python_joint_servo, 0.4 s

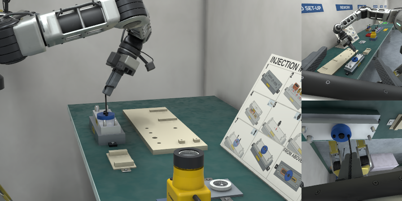R joints 106 16 -116 82 -43 90 54, 375 -62 141, -55 -1 -84, 1 -100 0, 3. L joints -13 38 60 128 -41 90 -58, 253 289 318, 34 -94 -7, -89 -29 -35, 110. Torso joints 377. Base. Camera -229 -1406 471, 48 85 -24, 87 -49 0
right.servo_j([1.844, 0.279, -2.023, 1.430, -0.759, 1.579, 0.949])
right.gripper.move(0.003)
left.servo_j([-0.226, 0.671, 1.050, 2.230, -0.722, 1.575, -1.010])
left.gripper.move(0.110)
torso.move(0.377)
base.move(0.000, 0.000, 0.000)

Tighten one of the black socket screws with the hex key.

right.servo_j([1.865, 0.332, -2.049, 1.481, -0.718, 1.487, 1.044])
right.gripper.move(0.000)
left.servo_j([-0.225, 0.673, 1.050, 2.229, -0.721, 1.575, -1.008])
